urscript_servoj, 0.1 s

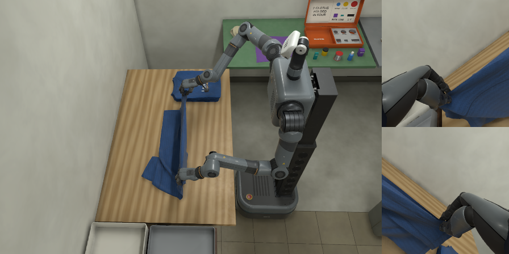R joints 52 75 -93 103 -16 -35 118, 618 -267 198, 35 2 -94, 94 2 35, 0, tips 16 36 124, 24 51 125, 6 51 125, -13 48 121. L joints -1 18 0 106 12 -47 9, 600 343 200, 35 1 -94, -94 -3 -35, 0, tips 16 -38 125, 24 -54 125, 6 -52 127, -13 -48 121. Torso joints 815. Base. Camera 443 1104 1758, 6 -58 -81, -100 -4 -5
servoj([0.9118, 1.3165, -1.6206, 1.7906, -0.2849, -0.6091, 2.0535]) # right
rq_move(255) # right
set_thumb([0.016, 0.036, 0.124]) # right
set_index([0.024, 0.051, 0.125]) # right
set_middle([0.006, 0.051, 0.125]) # right
set_ring([-0.013, 0.048, 0.121]) # right
servoj([-0.0218, 0.3208, -0.0024, 1.8477, 0.2048, -0.8141, 0.1490]) # left
rq_move(255) # left
set_thumb([0.016, -0.038, 0.125]) # left
set_index([0.024, -0.054, 0.125]) # left
set_middle([0.006, -0.052, 0.127]) # left
set_ring([-0.013, -0.048, 0.121]) # left
set_torso([0.815])
set_base([0.000, 0.000, 0.0000])

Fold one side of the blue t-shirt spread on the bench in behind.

servoj([0.8452, 1.3182, -1.6057, 1.7974, -0.3659, -0.6259, 2.1001]) # right
set_thumb([0.021, 0.067, 0.110]) # right
set_index([0.023, 0.031, 0.116]) # right
set_middle([0.006, 0.043, 0.120]) # right
servoj([-0.0875, 0.3044, -0.0087, 1.8652, 0.1937, -0.7675, 0.1375]) # left
set_thumb([0.021, -0.070, 0.110]) # left
set_index([0.023, -0.035, 0.117]) # left
set_middle([0.006, -0.039, 0.120]) # left
set_torso([0.814])
